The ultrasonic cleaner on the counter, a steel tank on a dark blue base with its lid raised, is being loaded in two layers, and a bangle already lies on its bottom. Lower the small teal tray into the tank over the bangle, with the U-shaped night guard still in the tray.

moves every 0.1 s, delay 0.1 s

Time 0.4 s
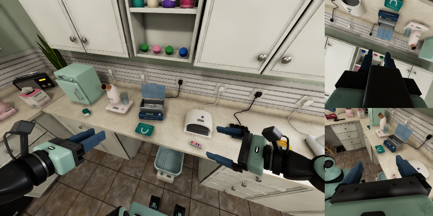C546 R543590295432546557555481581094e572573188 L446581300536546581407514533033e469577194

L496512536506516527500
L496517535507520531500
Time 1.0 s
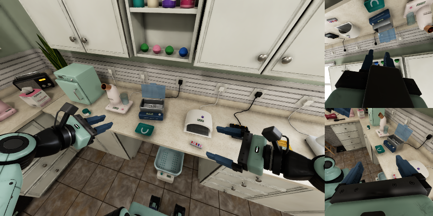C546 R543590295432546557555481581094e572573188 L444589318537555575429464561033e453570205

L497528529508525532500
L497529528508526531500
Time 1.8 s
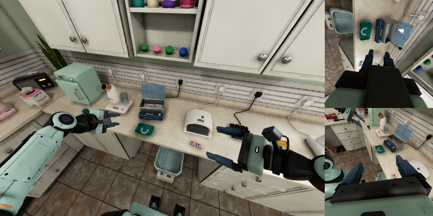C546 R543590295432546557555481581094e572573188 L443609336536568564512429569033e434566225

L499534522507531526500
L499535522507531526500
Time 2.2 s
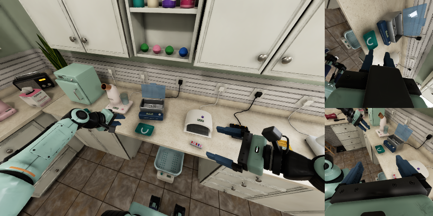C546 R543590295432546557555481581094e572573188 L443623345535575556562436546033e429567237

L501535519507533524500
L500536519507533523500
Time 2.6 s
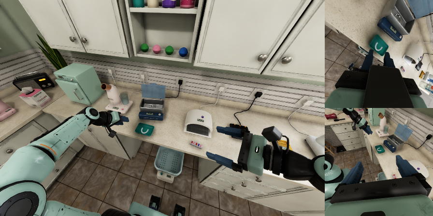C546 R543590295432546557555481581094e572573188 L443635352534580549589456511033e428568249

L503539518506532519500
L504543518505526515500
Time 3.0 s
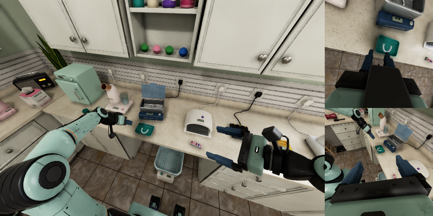C546 R543590295432546557555481581094e572573188 L444649358533584543594476475033e431570263

L503524509
hold
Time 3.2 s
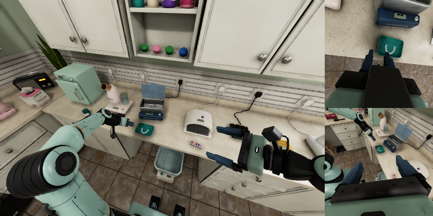C546 R543590295432546557555481581094e572573188 L445655361532585542593479470033e433572269

L501504501
hold
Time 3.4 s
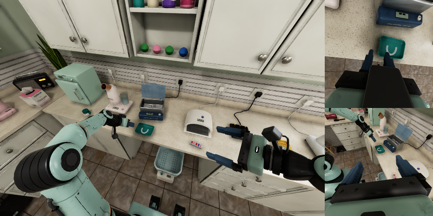C546 R543590295432546557555481581094e572573188 L445657361532585542593479470033e433572271

L501500500
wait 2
L504509502500500500486
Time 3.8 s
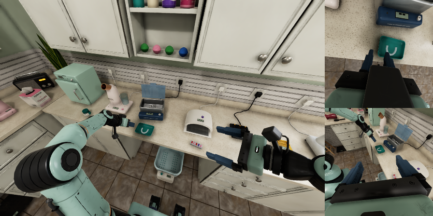C546 R543590295432546557555481581094e572573188 L445657362532585542593479470033e433572271

L508519505
L512530510
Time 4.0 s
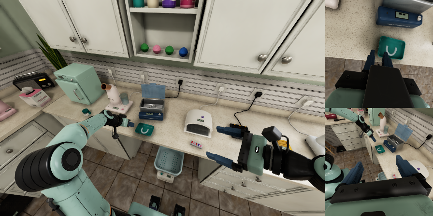C546 R543590295432546557555481581094e572573188 L446658362532585542593479470019e434572272

L513533514
L512532515500499500500
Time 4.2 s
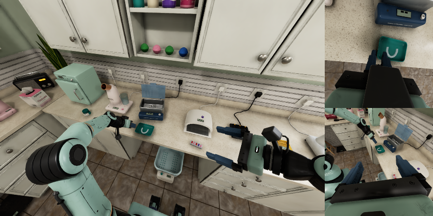C546 R543590295432546557555481581094e572573188 L448662363532585542593479470019e435574275

L509527513
L507520510
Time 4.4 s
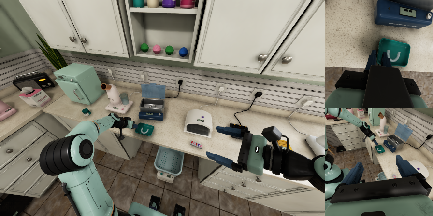C546 R543590295432546557555481581094e572573188 L451670366532585542593479470019e436576280

L505514507
L503508504
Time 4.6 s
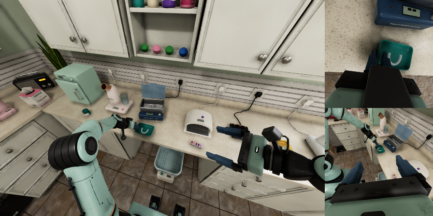C546 R543590295432546557555481581094e572573188 L452673368532585542593479470019e437578283

hold
hold
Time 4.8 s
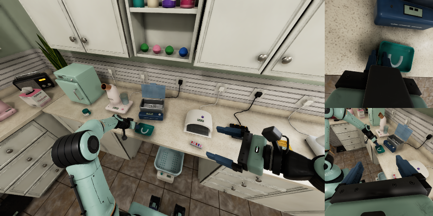C546 R543590295432546557555481581094e572573188 L452674369532585542593479470019e438579285

hold
L500500500500500500481
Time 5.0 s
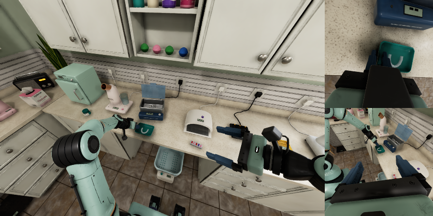C546 R543590295432546557555481581094e572573188 L452674369532585542593479470019e438579285

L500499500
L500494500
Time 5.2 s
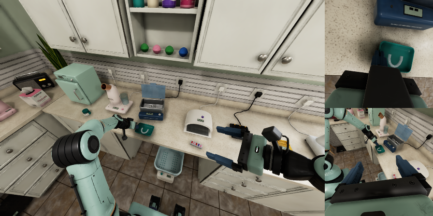C546 R543590295432546557555481581094e572573188 L452674369532585542593479470003e438579285

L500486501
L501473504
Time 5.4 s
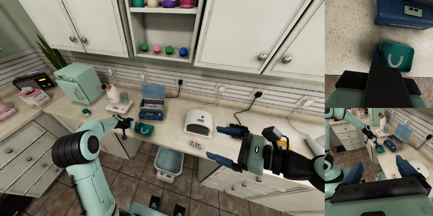C546 R543590295432546557555481581094e572573188 L452674369532585542593479470003e438579285

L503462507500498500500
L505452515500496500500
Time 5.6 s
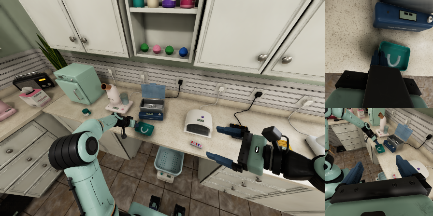C546 R543590295432546557555481581094e572573188 L452670369532585542593479470005e438578283

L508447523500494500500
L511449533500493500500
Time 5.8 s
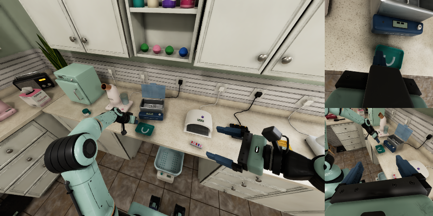C546 R543590295432546557555481581094e572573188 L453660372531585543594479473000e438576281

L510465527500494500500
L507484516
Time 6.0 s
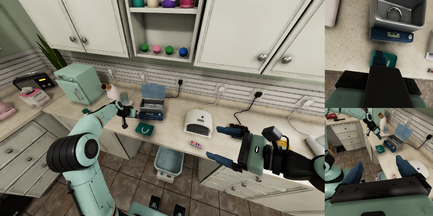C546 R543590295432546557555481581094e572573188 L455653376530585544595479476000e440576281

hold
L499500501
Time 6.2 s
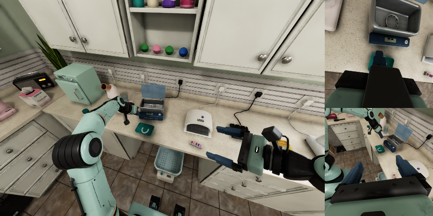C546 R543590295432546557555481581094e572573188 L456649380528585545595479479000e442576282

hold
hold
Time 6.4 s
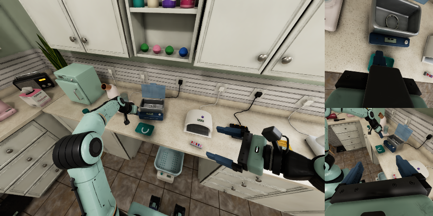C546 R543590295432546557555481581094e572573188 L456649380528585545596479479000e442576282

L499501499500500500519
L496506492500501500500
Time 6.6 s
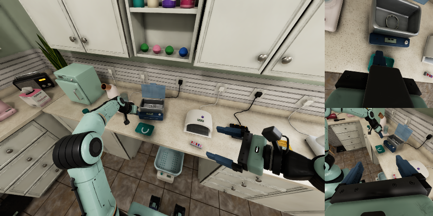C546 R543590295432546557555481581094e572573188 L456649380528585545596479479000e442576282

L491511484500502500500
L488518477500504500500
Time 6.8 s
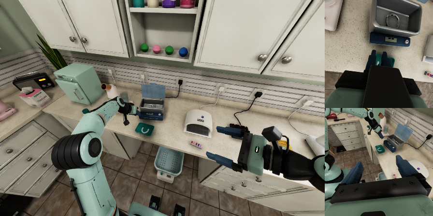C546 R543590295432546557555481581094e572573188 L456649380528585545595479479019e441576282

L486522474500506500500
L487527474500507500500
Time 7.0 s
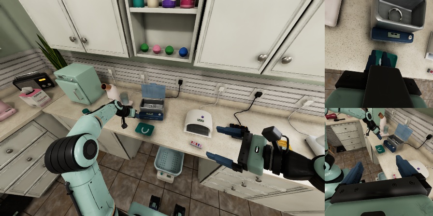C546 R543590295432546557555481581094e572573188 L453653375530585544595479476019e440575280

L488530477500506500500
L493534485500504500500
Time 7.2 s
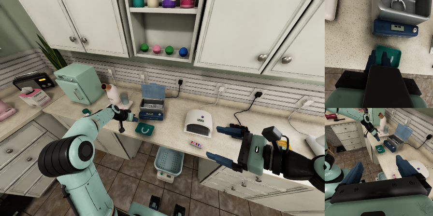C546 R543590295432546557555481581094e572573188 L451658370531585543594480472019e437575278

L499536493
L504533502
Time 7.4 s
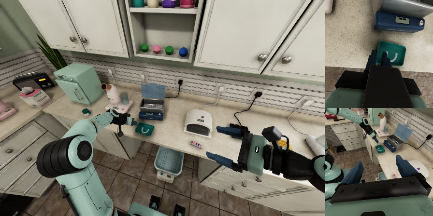C546 R543590295432546557555481581094e572573188 L450664368532585542593479470019e436575278

L506528507
L506520508
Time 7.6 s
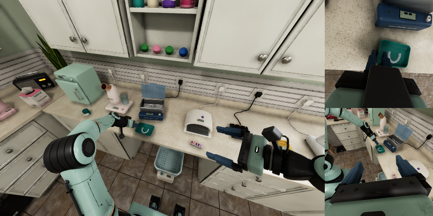C546 R543590295432546557555481581094e572573188 L450670368533585542593479469019e437577281

L505514506
L503507503
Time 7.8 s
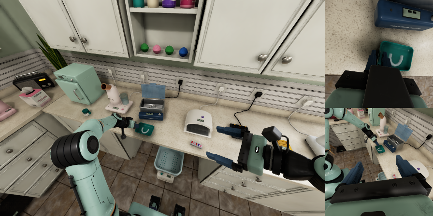C546 R543590295432546557555481581094e572573188 L451672369533585542593479469019e437579284

hold
L500501500
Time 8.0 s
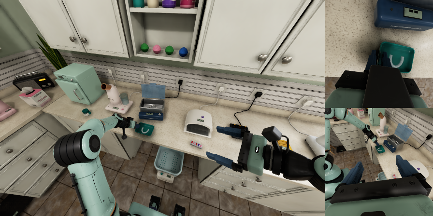C546 R543590295432546557555481581094e572573188 L452674370533585542593479469019e438580286

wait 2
L500500500500500500481
L500498500
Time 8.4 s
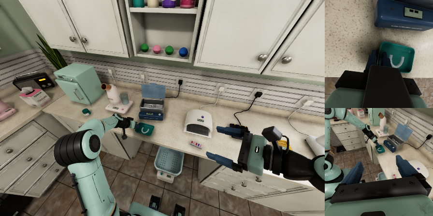C546 R543590295432546557555481581094e572573188 L452674370533585542593479469019e438580286

L500493500
L501485501
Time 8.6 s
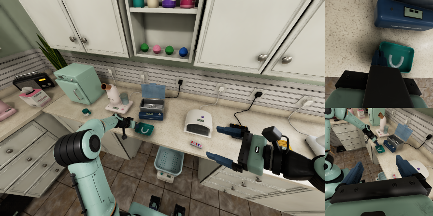C546 R543590295432546557555481581094e572573188 L452674370532585542593479469003e438580286

L501473503500499500500
L503463507500498500500
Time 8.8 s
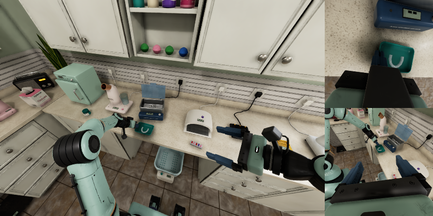C546 R543590295432546557555481581094e572573188 L452673370532585542593480469003e438579285

L505452514500496500500
L508448522500494500500
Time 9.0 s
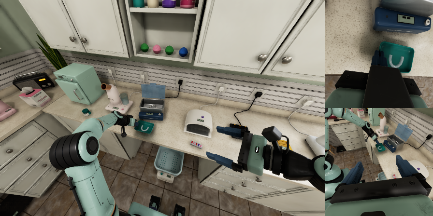C546 R543590295432546557555481581094e572573188 L452667371532585542593480470003e438577283

L511448532500492500500
L514454540500491500500
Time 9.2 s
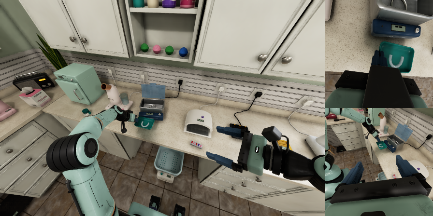C546 R543590295432546557555481581094e572573188 L454658374531585543594480473003e439576281

L518462548500491500500
L520470552500491500500
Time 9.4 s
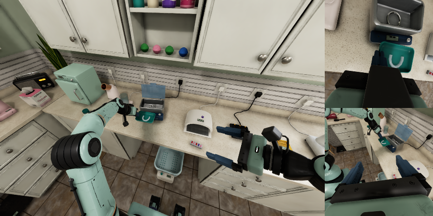C546 R543590295432546557555481581094e572573188 L456649381528585545595480478003e442577283

L520480553500493500500
L519487550501494499500
